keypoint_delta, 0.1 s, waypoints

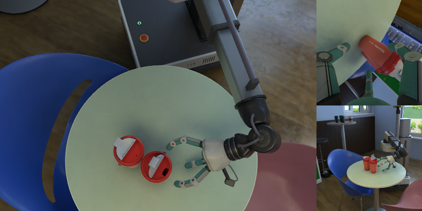R 57 864 130, -83 53 -17, -52 -85 -11, 100, tips 0 -58 147, 50 28 147, -50 29 146. Camera 1636, -1 94 34, 100 1 0

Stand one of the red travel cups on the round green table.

R461504493501496500507520501t500508500i494497500m507496500
